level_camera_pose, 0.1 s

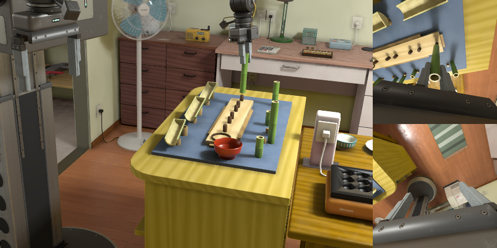R -243 262 850, 0 100 0, -53 0 -85, 110. L 234 440 1714, 12 99 -13, 72 0 69, 21. Base. Camera 629, 1 38 93, 100 -3 0
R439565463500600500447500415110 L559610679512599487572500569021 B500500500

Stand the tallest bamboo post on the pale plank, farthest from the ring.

R440566462 L558611679511599488572500569000
